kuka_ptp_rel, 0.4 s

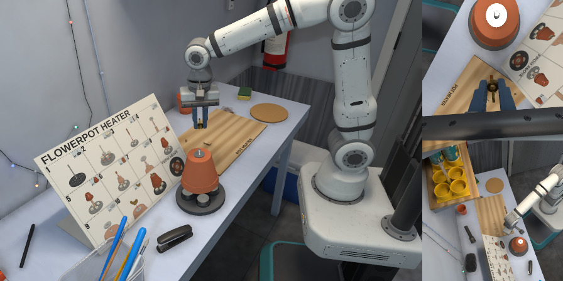R joints 1 10 107 -1 63 73, 514 -8 1014, 1 -1 -100, 96 29 0, 17. Torso joints 410. Camera 366 763 1500, 12 -81 -57, -99 -15 0

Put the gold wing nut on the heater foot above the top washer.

PTP_REL {A1 -9.00, A2 -1.73, A3 -0.47, A4 0.38, A5 1.77, A6 -4.68}
GRIP(11.1)
